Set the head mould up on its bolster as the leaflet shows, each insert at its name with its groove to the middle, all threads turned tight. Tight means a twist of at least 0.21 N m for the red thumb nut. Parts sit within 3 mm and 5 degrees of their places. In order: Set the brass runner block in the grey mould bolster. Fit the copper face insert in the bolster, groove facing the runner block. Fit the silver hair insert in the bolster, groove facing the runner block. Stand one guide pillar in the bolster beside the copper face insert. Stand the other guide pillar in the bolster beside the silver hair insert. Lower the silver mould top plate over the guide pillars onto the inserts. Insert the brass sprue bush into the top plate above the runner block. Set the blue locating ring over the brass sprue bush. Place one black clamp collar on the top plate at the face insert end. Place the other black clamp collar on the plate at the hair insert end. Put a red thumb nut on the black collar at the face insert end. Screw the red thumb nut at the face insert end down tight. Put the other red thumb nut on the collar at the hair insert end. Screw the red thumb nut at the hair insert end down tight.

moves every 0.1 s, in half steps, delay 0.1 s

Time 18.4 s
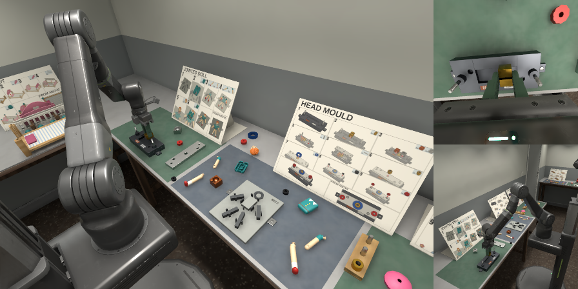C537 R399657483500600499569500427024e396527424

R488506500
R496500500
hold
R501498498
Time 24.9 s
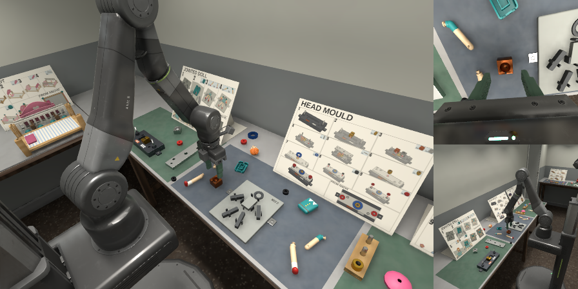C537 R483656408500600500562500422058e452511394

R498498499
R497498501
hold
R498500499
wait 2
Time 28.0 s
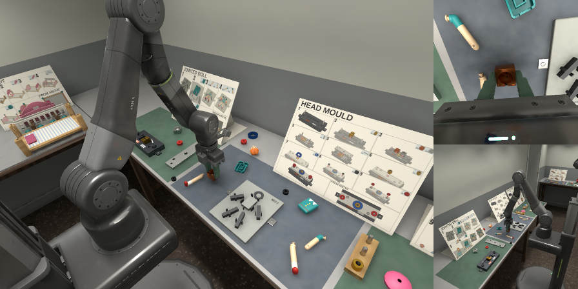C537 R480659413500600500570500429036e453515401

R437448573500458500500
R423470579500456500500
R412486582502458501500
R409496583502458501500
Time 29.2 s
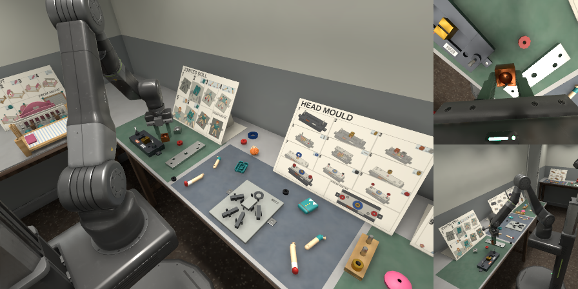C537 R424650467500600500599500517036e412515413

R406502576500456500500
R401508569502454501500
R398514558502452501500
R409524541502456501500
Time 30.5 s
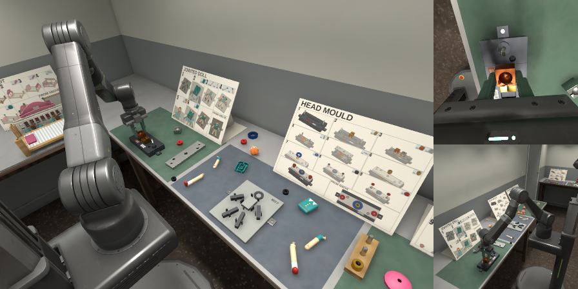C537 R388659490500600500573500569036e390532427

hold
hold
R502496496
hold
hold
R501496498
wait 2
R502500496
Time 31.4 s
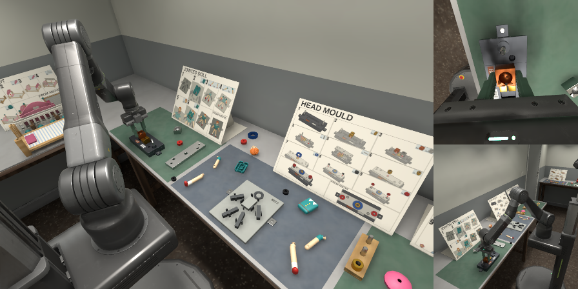C537 R388659490500600500573500569036e391532427

R503502495
R504504493501498498500
R504506493
R502506496
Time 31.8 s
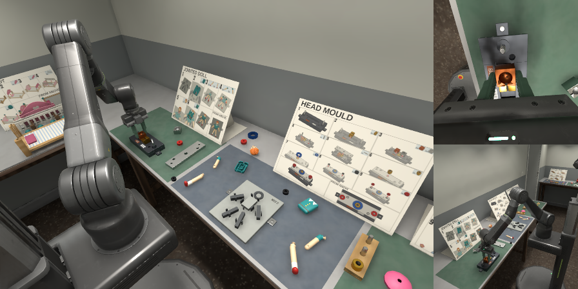C537 R389660489500600500572500569036e391532427

R501506498
R501506498
R501506498
R501506498
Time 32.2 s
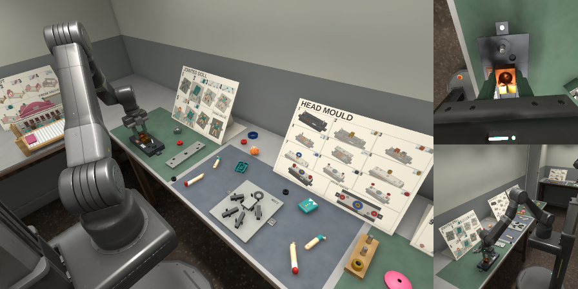C537 R389662489501600500572500569036e390533428

R499506497
R499506497
R501504498
hold
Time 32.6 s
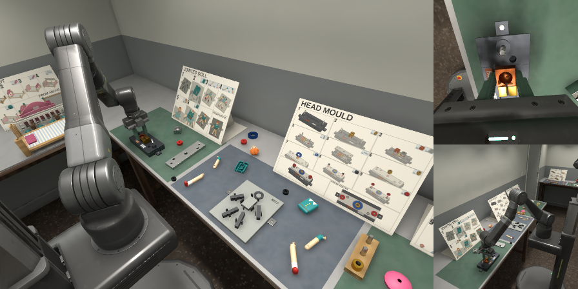C537 R389664489500600500572500569036e390534429

hold
R501500498500502500512
hold
hold
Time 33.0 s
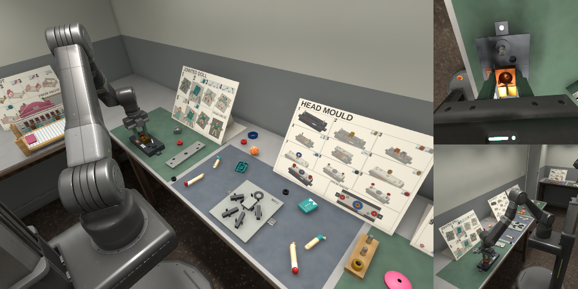C537 R389664489500600500573500569036e390534429

hold
hold
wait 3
R504488497502502501500
R512474500502508501510
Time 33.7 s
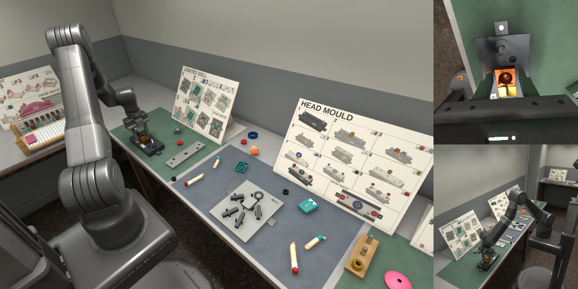C537 R389664489500600500573500569048e390535429

R531460506500522500500
R554452514500536500500
R578460524500548500500
R594474533500556500500
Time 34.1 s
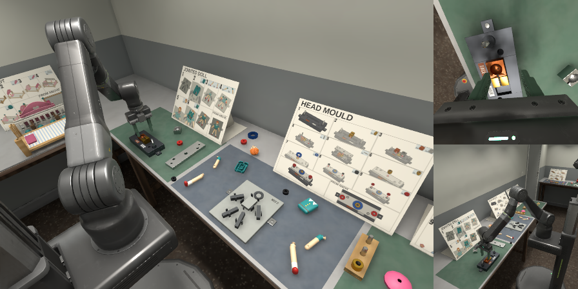C537 R396657491500600500583500556058e395530427

R601486541500558500500
R601494544500556500500
R593502542500550500500
R581506535500544500500
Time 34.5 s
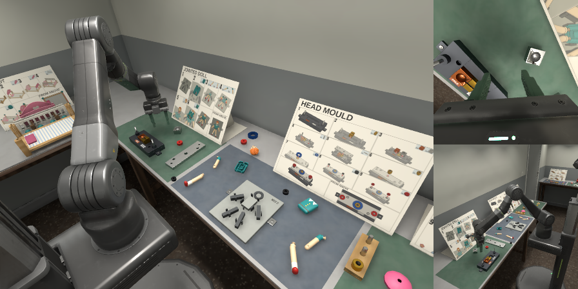C537 R417653499500600500599500516058e407532431

R556506523501532498500
R530506512501518498500
R512504502
R504500500500502500500
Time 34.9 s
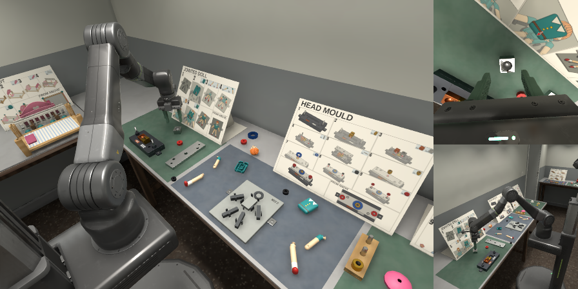C537 R430655505500600500600500491058e414538435

R501498498
hold
hold
hold
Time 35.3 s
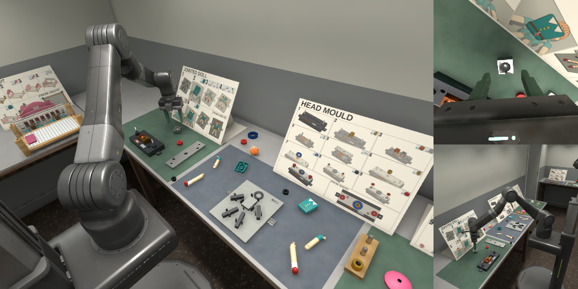C537 R431655506500600500599500490058e415538435

R499514497
R499532497
R499546497
R501550498
R501538498
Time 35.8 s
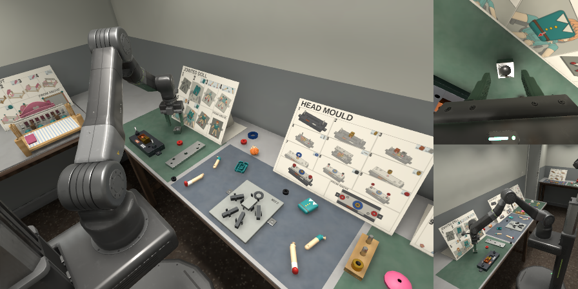C537 R431662506500600500599500490058e415542438

R499522497
R499508497
hold
hold
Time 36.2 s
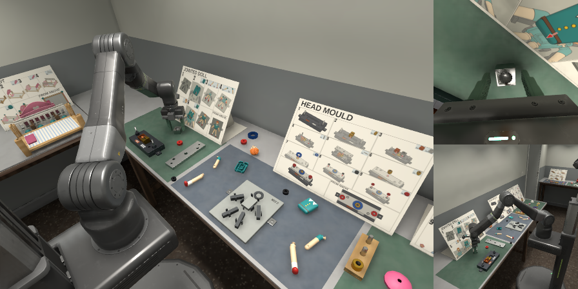C537 R431668506500600500599500490058e415545440

R499498497503500499460
R499498497503500499460
R501496498500500500460
R501498498500500500460
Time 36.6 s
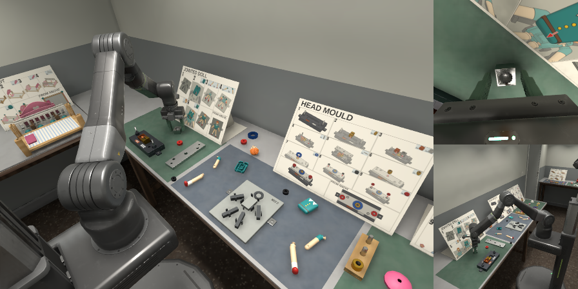C537 R431668506500600501599500490044e415545440

R499498497500500500464
hold
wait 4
R497488496500506500500
R493474492500514500500
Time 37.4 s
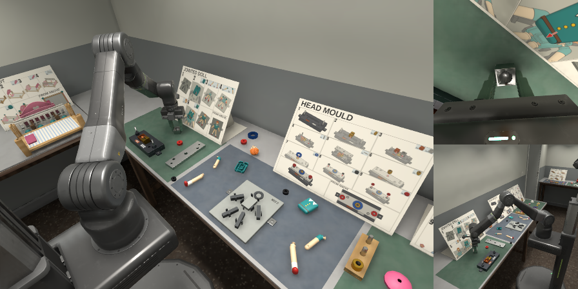C537 R431668506500600500599500489036e415545440

R485458485500530500500
R477446476500548500500
R469446469500564500500
R466454466500574500500
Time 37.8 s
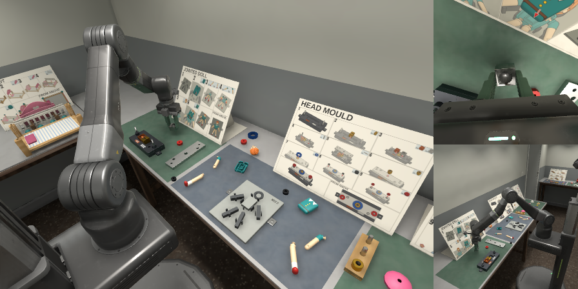C537 R427659502501600500592500461036e413539436

R465470465500578500500
R463482464502578501500
R463490464502578501500
R465494465499578502500
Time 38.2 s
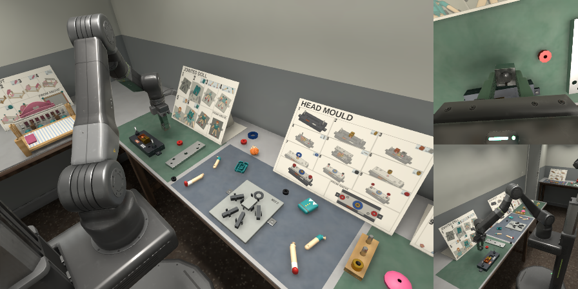C537 R419654494501600501554500416036e408530429

R465496465499578502500
R463498464500578500500
R463498464500578500500
R465496465500578500500
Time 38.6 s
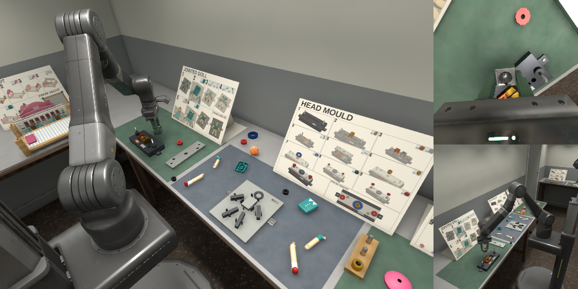C537 R411653487500600500497500400036e404527425

R465498465500578500500
R465500465500574500500
R471508470500564500500
R477516476500552500500
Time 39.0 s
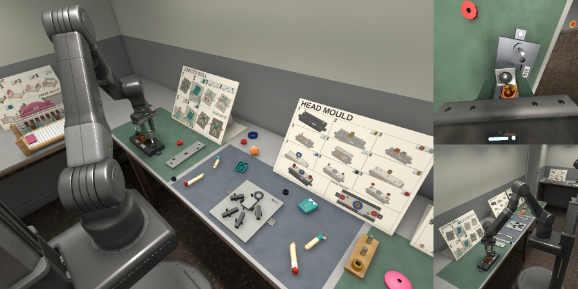C537 R403654480500600500444500417036e399524421

R485520485500532500500
R493518492500514500500
R499510497
R501502498
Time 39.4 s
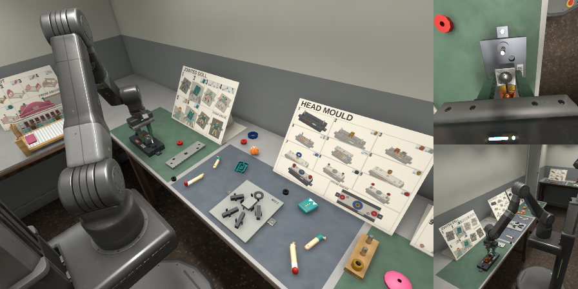C537 R400659477501600499428500431036e397525422

hold
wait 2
R498500499
R496502503
R495504504502502501500
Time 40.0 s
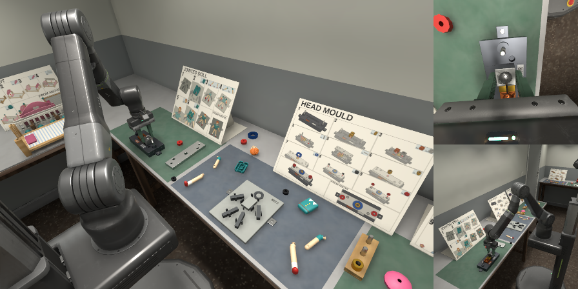C537 R400659477500600499428500431036e396526423

R496506503
R498506499
R498506499
R501506498
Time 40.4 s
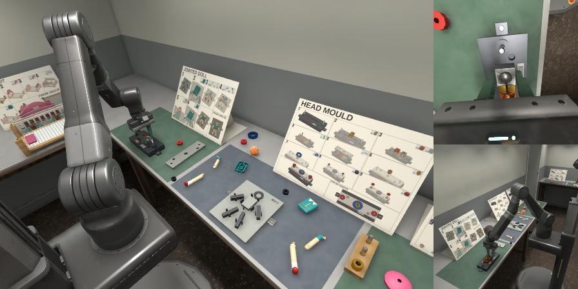C537 R399661478500600500427500432036e396527424

R501506498
R501506498
R501506498
R501506498
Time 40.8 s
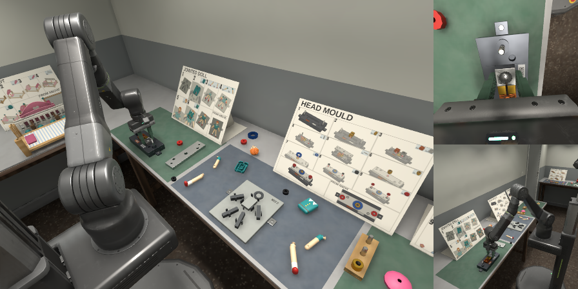C537 R399663478500600500427500432036e396528425

R499504497
hold
hold
R501502498500500500512
hold
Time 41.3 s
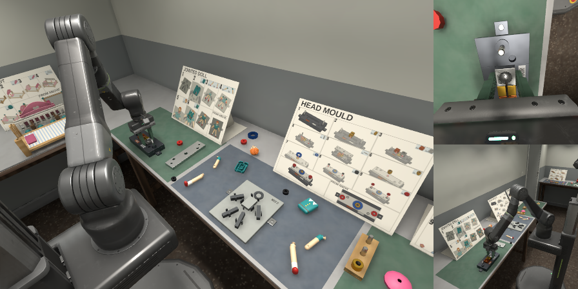C537 R399664478500600500427500431036e395529426

hold
hold
hold
hold
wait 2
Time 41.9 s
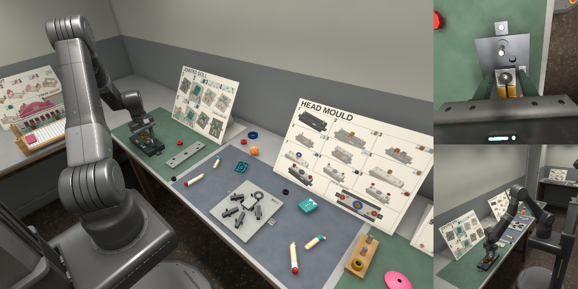C537 R399664478500600500427500431048e395529426

R504486493
R509472487
R525458470
R545448451500498500480
R561444433
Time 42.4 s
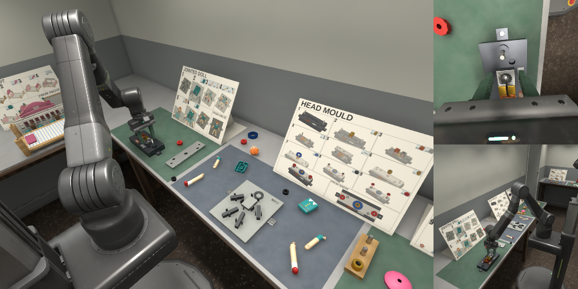C537 R402659475500600500427500432048e398524422

R573448421
R580458421500498500500
R585470423
R591484425
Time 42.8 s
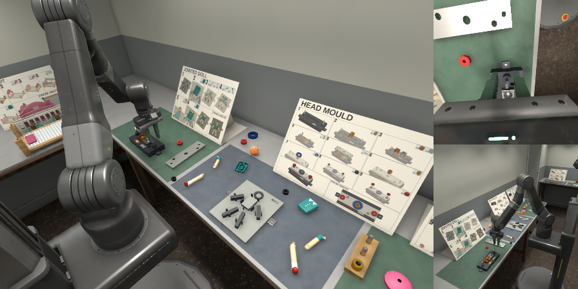C537 R417648459500600501428500430028e407512409

R596494425
R599500427
R600502429
R601504428
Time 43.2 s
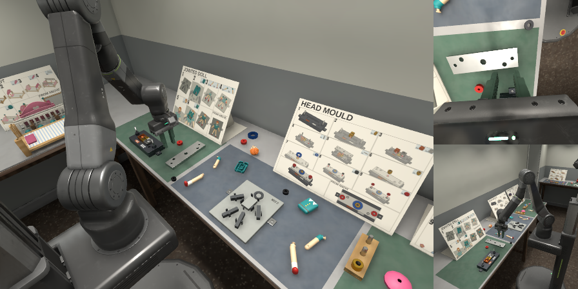C537 R438646443500600501428500430028e419507401

R599504427
R601502428
R600502429
R600502429
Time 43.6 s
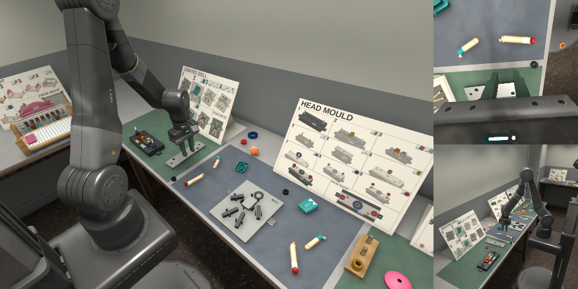C537 R463647425499600500428500430028e436506394

R601504428
R601504428
R601504428
R602502430
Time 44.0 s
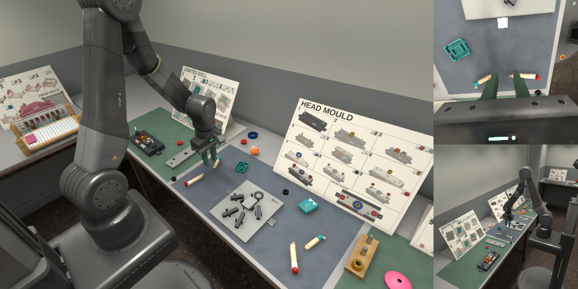C537 R482648411499600501428500430028e447506390

R600502429
R601504428
R603502429
R602500430
